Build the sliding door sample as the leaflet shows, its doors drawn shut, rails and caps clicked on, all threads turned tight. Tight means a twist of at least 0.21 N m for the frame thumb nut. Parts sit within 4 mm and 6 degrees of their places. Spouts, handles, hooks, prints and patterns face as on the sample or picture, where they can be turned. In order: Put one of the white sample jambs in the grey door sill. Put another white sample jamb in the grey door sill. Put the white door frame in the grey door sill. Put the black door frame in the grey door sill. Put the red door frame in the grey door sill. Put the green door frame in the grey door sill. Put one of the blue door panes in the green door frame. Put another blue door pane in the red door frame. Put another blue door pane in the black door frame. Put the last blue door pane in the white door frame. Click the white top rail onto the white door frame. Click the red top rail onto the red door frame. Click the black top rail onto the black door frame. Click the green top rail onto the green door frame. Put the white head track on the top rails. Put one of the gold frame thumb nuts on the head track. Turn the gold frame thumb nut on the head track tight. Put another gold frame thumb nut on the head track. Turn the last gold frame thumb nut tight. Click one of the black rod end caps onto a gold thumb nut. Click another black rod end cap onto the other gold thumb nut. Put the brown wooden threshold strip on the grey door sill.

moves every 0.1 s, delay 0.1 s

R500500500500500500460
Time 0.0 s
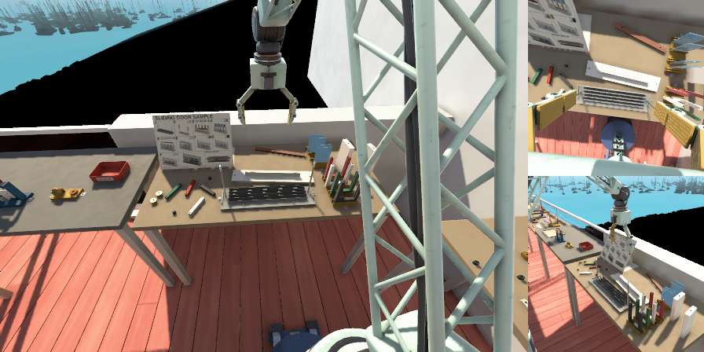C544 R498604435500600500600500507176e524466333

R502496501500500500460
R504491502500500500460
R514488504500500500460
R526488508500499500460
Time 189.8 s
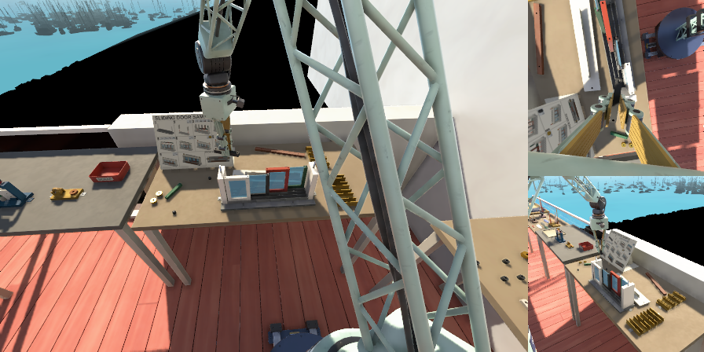C544 R459621416499600500478500402014e503468329

R550518490500485498500
R545524492499486498500
R537529493499488498500
R523529496500493498500
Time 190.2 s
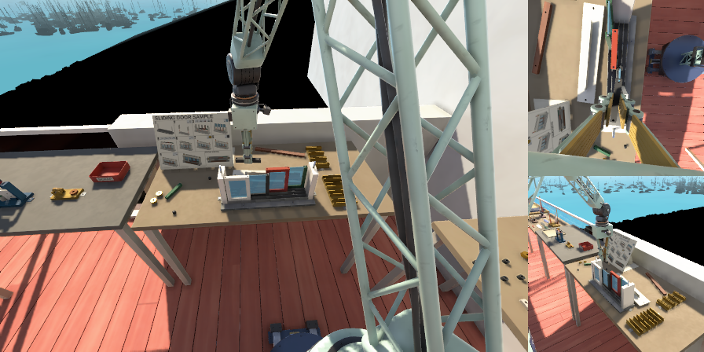C544 R481629412499600500501500400014e513466330

R511525498500497499500
R503517499
R500509500
R500503500
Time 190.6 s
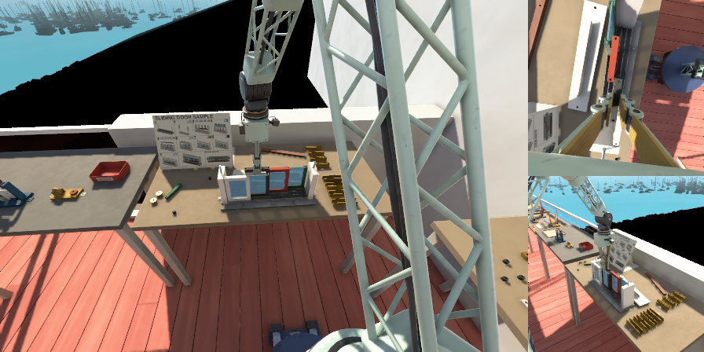C544 R487640410500600499508500400014e514469335

hold
hold
hold
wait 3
R500503500
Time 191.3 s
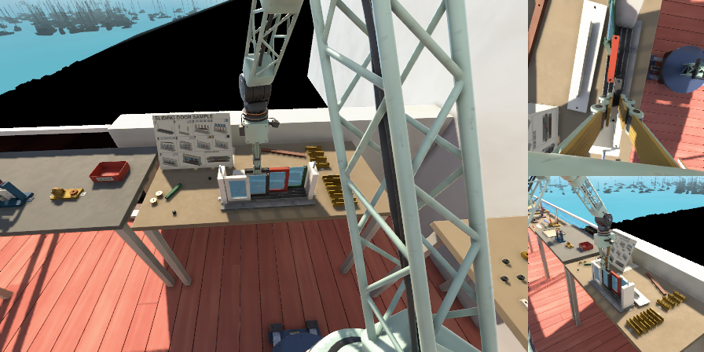C544 R487641410500600500508500400014e514469335

R500507500
R501509500
R501508500
R500507500
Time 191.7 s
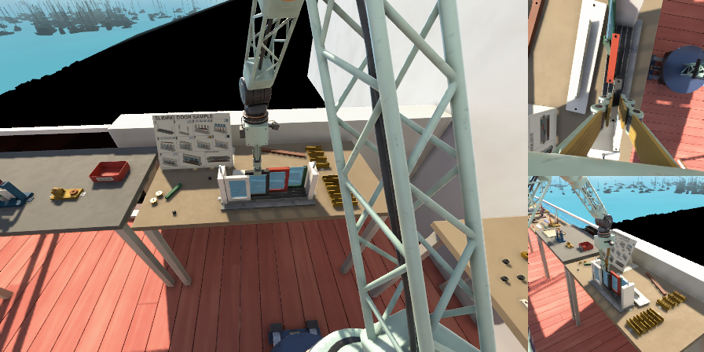C544 R487644410500600499508499400014e514471337

R500508500
R500508499
R500509499
R500512500500500500500
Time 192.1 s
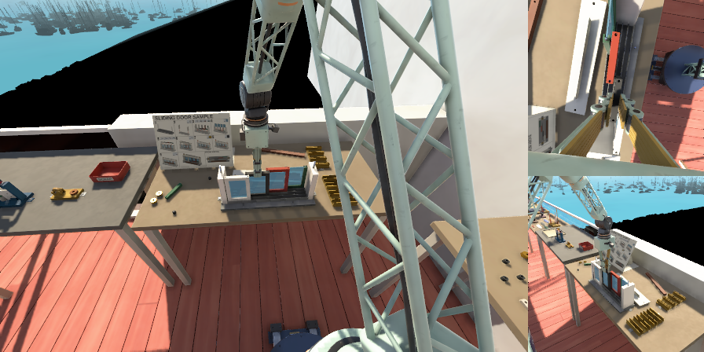C544 R487646410500600500508500400014e513472338

R500515500
hold
R500514499
R500510499
R500505499
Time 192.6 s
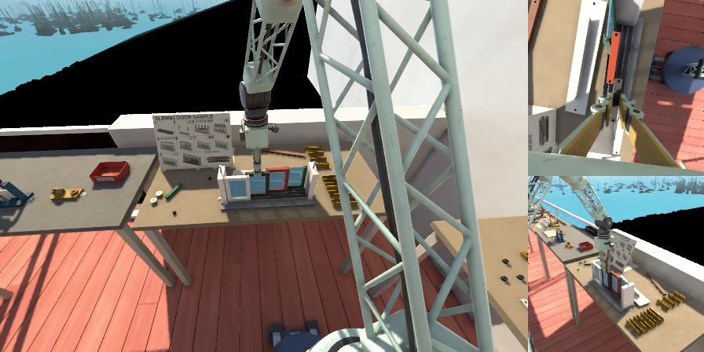C544 R487646411500600500508500400014e513472339

R500500499
R500496499
R500495500
hold
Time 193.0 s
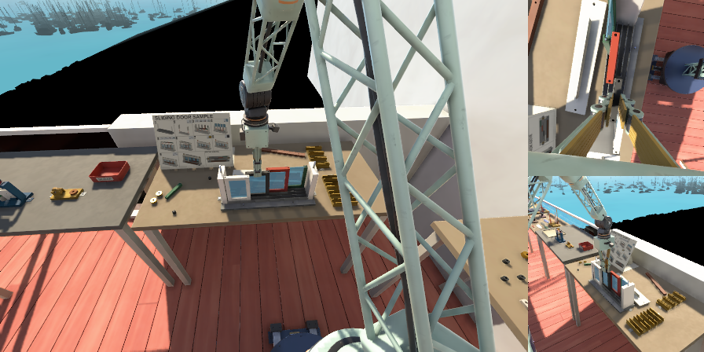C544 R487645410500600501508501400014e513471337

hold
hold
hold
R501501500
R502502500
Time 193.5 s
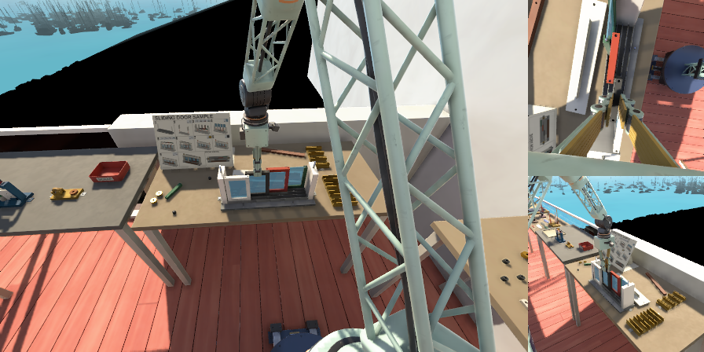C544 R487645410500600500508500400014e513471337

R501502500
R500501500500500500513
R500501500
hold
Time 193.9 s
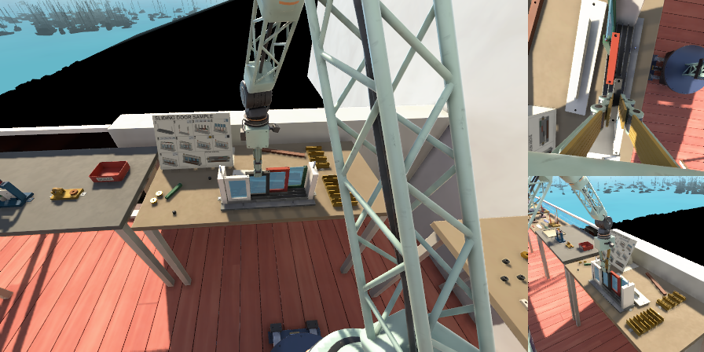C544 R488646410500600500508500400017e513471338

hold
hold
hold
hold
R500493500
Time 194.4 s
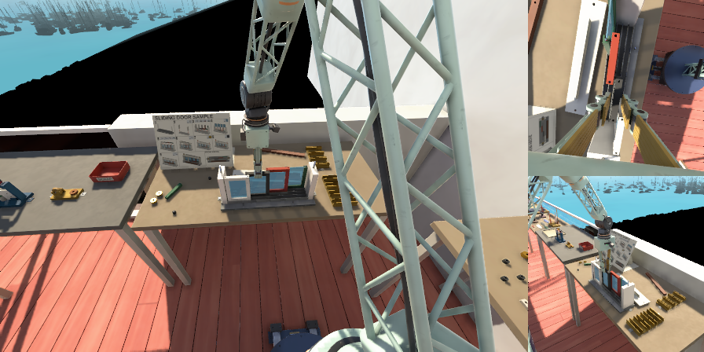C544 R488646410500600500508500400028e513471338

R499484500500500500504
R496471500500499500500
R490464500499497500500
R476463502499493499500
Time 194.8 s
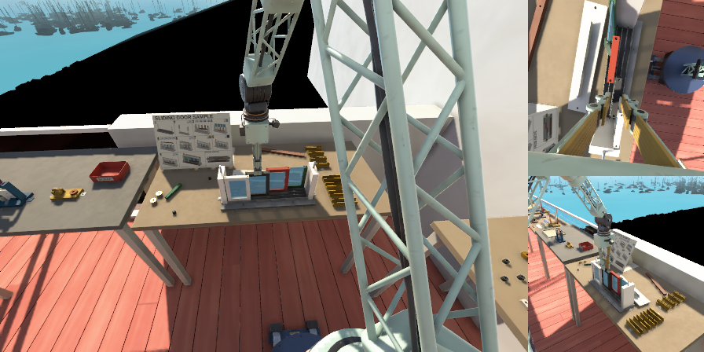C544 R487639410500600501509501400031e515468334

R462468504500490499500
R452479504500487500500
R448488505499485500500
R445496506499485500500
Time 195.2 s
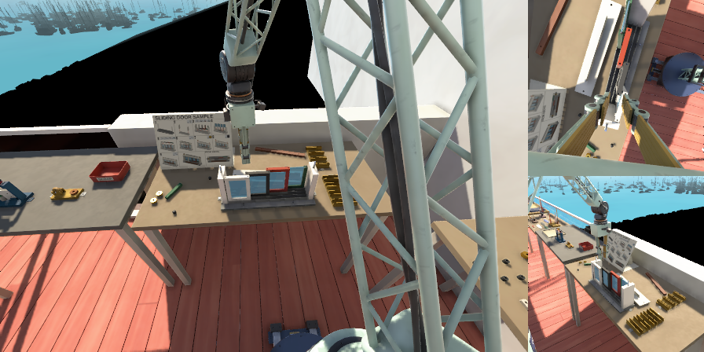C544 R472625412500600501523501403032e509465328

R444501506500485501500
R444504506500484501500
R444507506500484501500
R445510505500485502500
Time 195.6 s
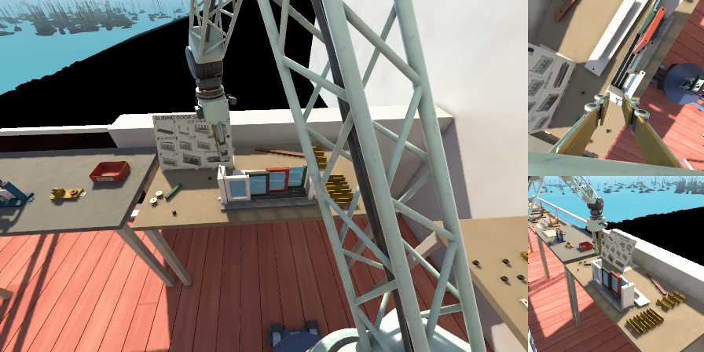C544 R448624414502600500545499411032e496472331

R446511505501485502500
R445514505501485502500
R446516505501485502500
R448518506501486502500
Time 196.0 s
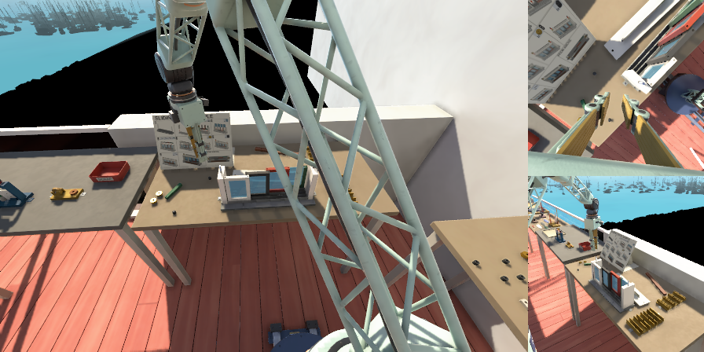C544 R424628416502600499564498423032e481482335

R448521505501486502500
R450526505500486502500
R453530505501487502500
R457535505501488502500
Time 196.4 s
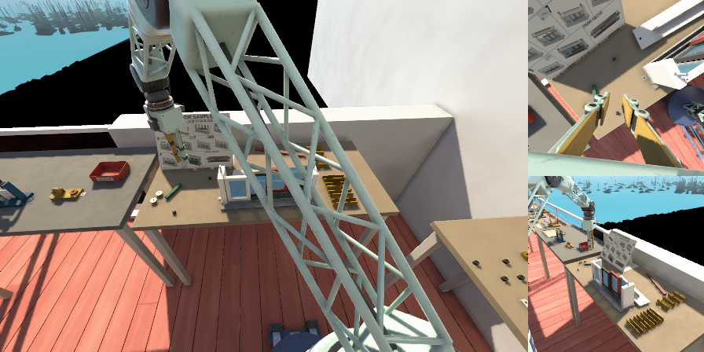C544 R402637418502600499579498439032e467496339

R460539503501489502500
R466545504501491502500
R472549503501493502500
R481551502501495502500
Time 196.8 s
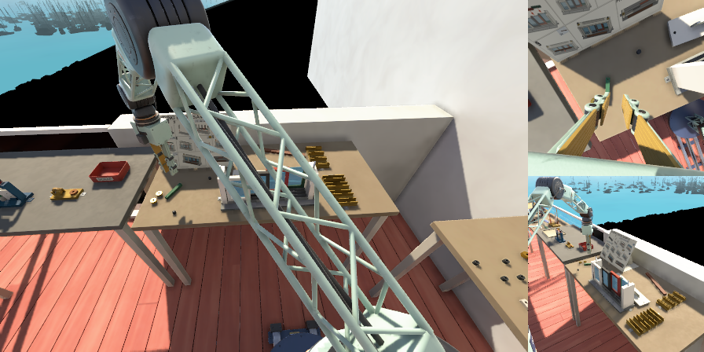C544 R385654420502600499588497453032e453513344

R488549501502496502500
R494540501
R497530500501499502500
R499519500
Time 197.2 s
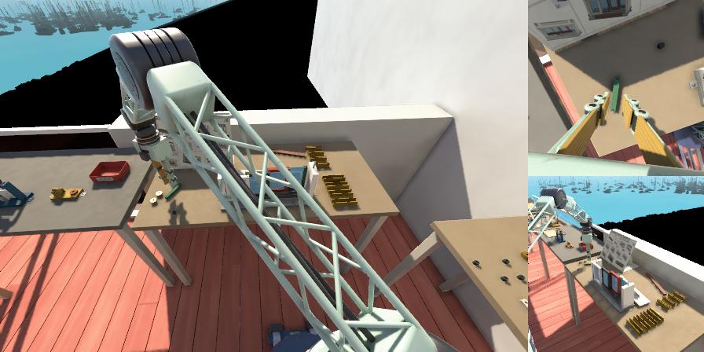C544 R379674420502600499591498458032e446527348

R500511500
hold
R500500500
hold
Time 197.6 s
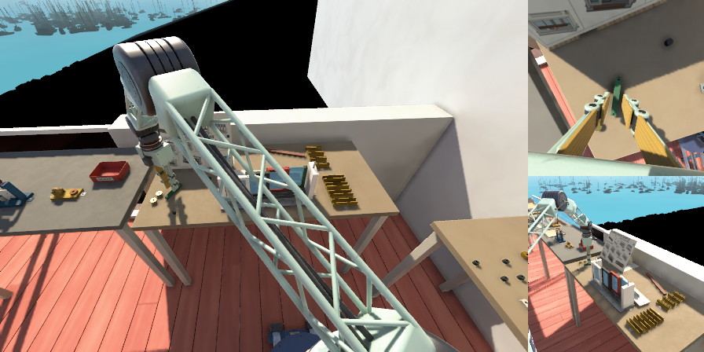C544 R378679420501600500591499459032e446530349

hold
hold
R500504500
R501509501
R501514501
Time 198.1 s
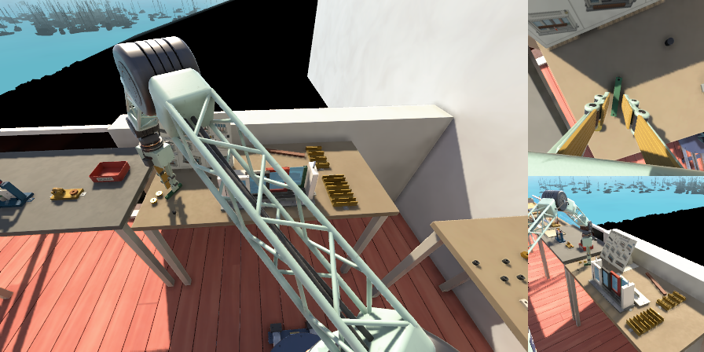C544 R378680420500600500591500459032e446530349

R500514500
R500512500
R500509500
R500505500
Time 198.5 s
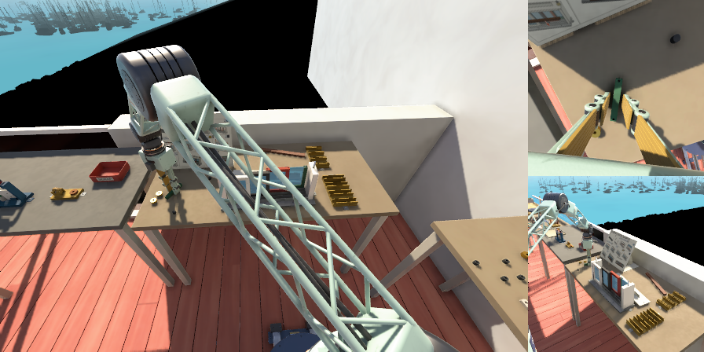C544 R378686421500600500591500459032e445533350

hold
hold
R500500500500500500468
hold
hold
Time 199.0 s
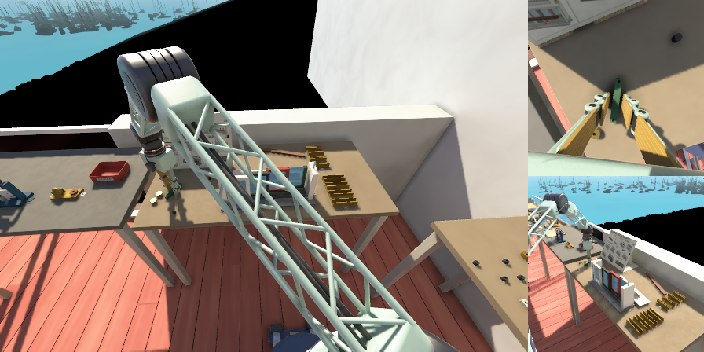C544 R378687421500600500591500459032e444534351

hold
hold
hold
hold
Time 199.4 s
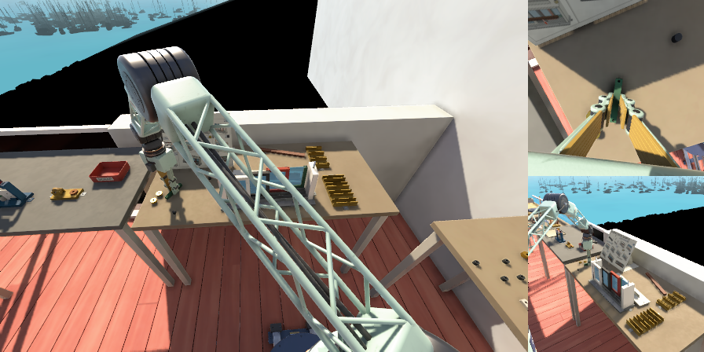C544 R378687421500600500591500459014e444534351

hold
R500493500
R500484500
R502472500500501500500
R505464500
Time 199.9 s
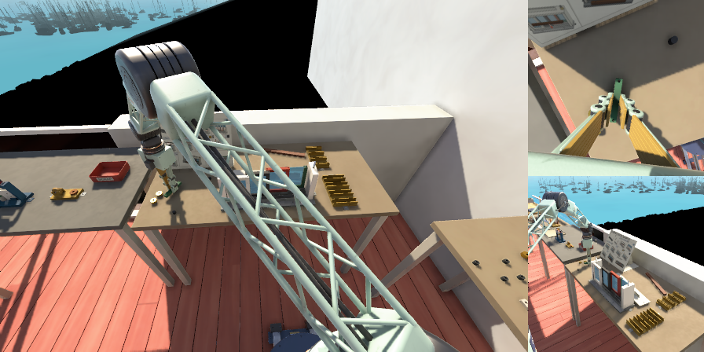C544 R378682421500600500591500459014e445532350

R510455500499502500500
R515452500499503499500
R522453500499504499500
R528456500499505499500
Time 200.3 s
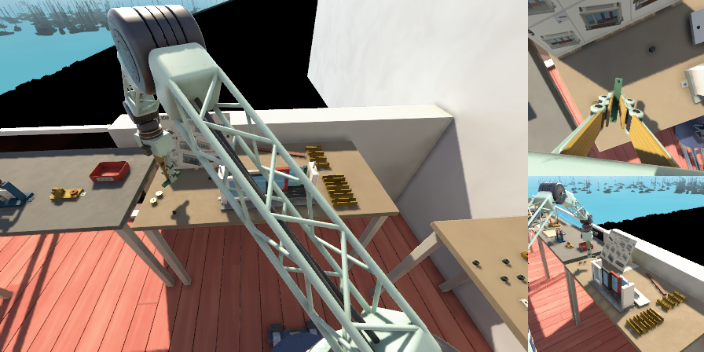C544 R384662421499600501589501455014e451518346

R534459501499507499500
R538463501499508499500
R542468502499508499500
R544472502498509499500
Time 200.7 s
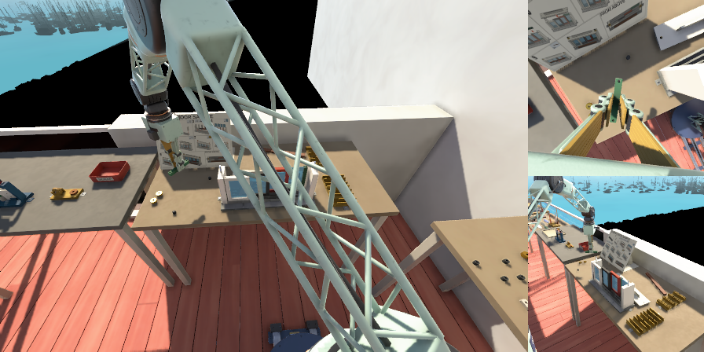C544 R399645421499600501584502446014e463502342

R547476501498509498500
R549479501499509498500
R551482501499510498500
R551485501499510498500
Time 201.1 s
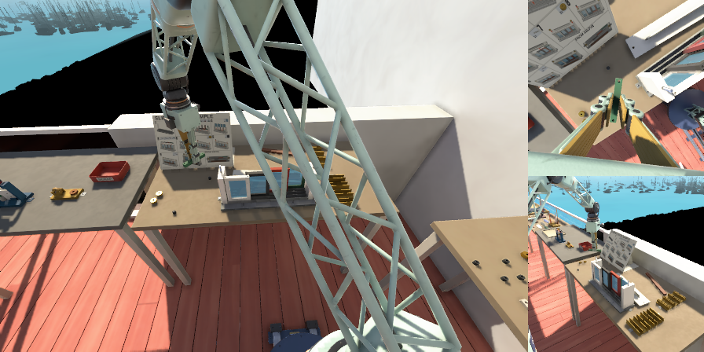C544 R420635421499600501576502435014e477489339

R552488501499510498500
R552489501499511498500
R553491501499511499500
R553493502499510499500
